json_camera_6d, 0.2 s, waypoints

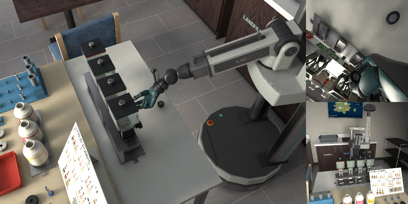R -99 5 1440, -90 36 -26, 1 60 80, 29, tips 15 25 122, 24 69 123, 6 69 123, -8 29 64, -17 31 56. Base. Camera 1322, -1 -60 -80
{"arm": {"position": [-0.099, 0.005, 1.440], "rotation": [-0.440, -0.716, 0.541, 0.011, 0.599, 0.801], "gripper": 0.029, "thumb": [0.015, 0.025, 0.122], "index": [0.024, 0.069, 0.123], "middle": [0.006, 0.069, 0.123], "ring": [-0.008, 0.029, 0.064], "little": [-0.017, 0.031, 0.056]}, "base": [0.000, 0.000, 0.000]}

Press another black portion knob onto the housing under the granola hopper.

{"arm": {"position": [-0.098, 0.005, 1.440], "rotation": [-0.440, -0.716, 0.541, 0.011, 0.598, 0.801], "gripper": 0.014, "thumb": [0.017, 0.048, 0.114], "index": [0.023, 0.058, 0.121], "middle": [0.006, 0.057, 0.118], "ring": [-0.008, 0.029, 0.063], "little": [-0.016, 0.031, 0.057]}, "base": [0.000, 0.000, 0.000]}
